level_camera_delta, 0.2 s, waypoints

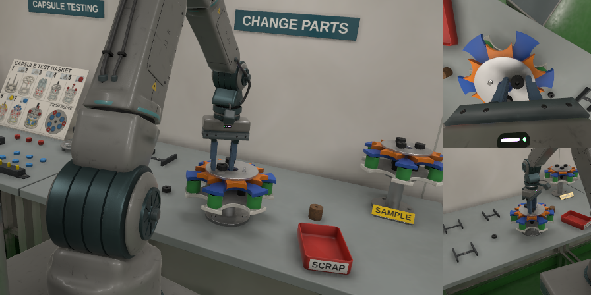R 29 327 887, 0 100 0, -99 0 -12, 34. Base. Camera 476, 3 30 95, 100 -8 0

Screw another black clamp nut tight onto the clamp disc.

R501504498499499501502 B500500500
